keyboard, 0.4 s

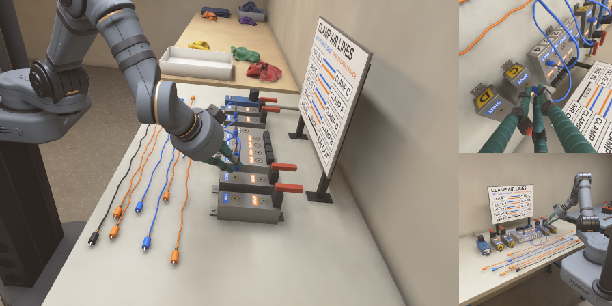R 53 444 634, 53 72 45, -27 -36 89, 18. Base. Camera 1362, 5 54 84, 100 -10 0

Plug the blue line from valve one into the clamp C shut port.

> a1 f11 s2 x18
